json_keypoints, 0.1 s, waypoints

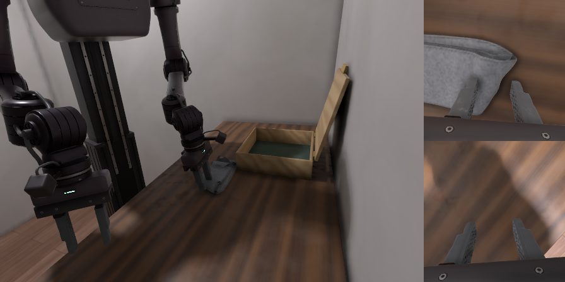R 386 -272 102, 15 -9 -99, -51 -86 0, 46. L 345 74 31, 10 12 -99, 33 -94 -8, 41. Base. Camera 773 -336 403, -64 68 -37, 75 66 -8
{"right": {"points": [368.6, -261.5, 220.5, 403.0, -243.4, 102.3, 369.6, -300.0, 102.2]}, "left": {"points": [332.8, 59.2, 149.3, 354.9, 45.4, 28.3, 334.6, 102.6, 33.4]}, "base": [0.0, 0.0, 0.000]}

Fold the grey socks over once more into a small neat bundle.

{"right": {"points": [368.9, -262.4, 220.5, 402.7, -243.9, 102.2, 369.3, -300.6, 102.0]}, "left": {"points": [331.7, 60.5, 163.2, 357.0, 38.5, 41.5, 330.7, 111.8, 47.9]}, "base": [0.3, 0.3, -0.001]}
